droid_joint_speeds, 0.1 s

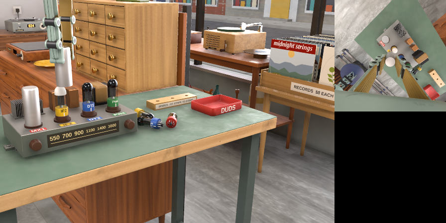R joints 3 45 75 0 60 -44, 952 -44 248, 0 0 -100, 66 -75 0, 38. Torso joints 145. Camera 88 278 393, 76 -56 -31, -59 -81 2

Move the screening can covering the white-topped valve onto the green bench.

[0.01, -0.07, 0.55, -0.01, -0.48, -0.32, 0.84, 0.000]
